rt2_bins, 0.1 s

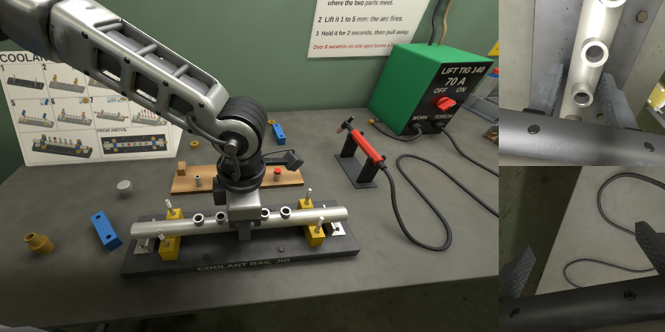R 361 -330 216, 8 -5 -100, 56 83 0, 110. L 326 85 60, 0 0 -100, -94 -34 0, 41. Base. Head 14 42. Camera 121 21 402, 71 18 -68, 25 -97 0

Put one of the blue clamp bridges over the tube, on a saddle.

0 128 128 128 128 128 128 0 128 128 136 128 128 128 68 128 128 128 128 128
